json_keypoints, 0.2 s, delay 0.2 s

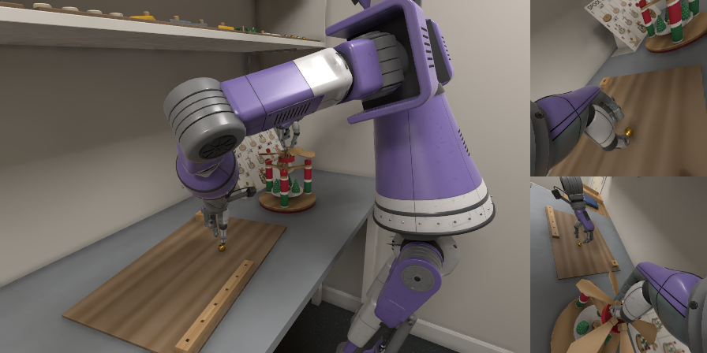R 400 -184 227, -1 -1 -100, 64 77 -1, 1, tips 15 35 124, 16 57 125, 7 45 62, -10 42 56. L 402 212 60, 0 0 -100, -81 58 0, 32, tips 15 -23 124, 24 -70 125, 6 -70 125, -10 -40 66. Base. Camera -139 780 501, 53 -78 -33, -84 -55 -4
{"right": {"points": [401.1, -183.4, 346.8, 392.9, -192.6, 227.0, 406.5, -176.2, 226.7], "thumb": [15.3, 34.9, 123.8], "index": [16.0, 57.2, 124.9], "middle": [6.7, 45.3, 62.4], "ring": [-10.2, 42.2, 56.3]}, "left": {"points": [402.1, 212.2, 179.6, 381.1, 227.3, 59.6, 423.0, 197.2, 59.6], "thumb": [15.3, -23.3, 124.5], "index": [23.7, -70.1, 125.1], "middle": [5.9, -69.7, 124.9], "ring": [-9.9, -40.3, 65.6]}, "base": [0.0, 0.0, 0.000]}

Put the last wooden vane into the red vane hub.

{"right": {"points": [400.5, -184.9, 342.3, 394.7, -193.5, 222.3, 407.4, -178.0, 222.3], "thumb": [16.2, 44.8, 120.8], "index": [17.2, 48.2, 121.7], "middle": [6.6, 44.8, 63.1], "ring": [-10.2, 42.2, 56.2]}, "left": {"points": [402.0, 212.2, 179.8, 381.2, 227.2, 59.8, 422.9, 197.1, 59.9], "thumb": [15.5, -23.6, 124.1], "index": [23.7, -69.8, 125.1], "ring": [-10.0, -41.0, 64.9]}, "base": [0.0, -0.1, 0.000]}
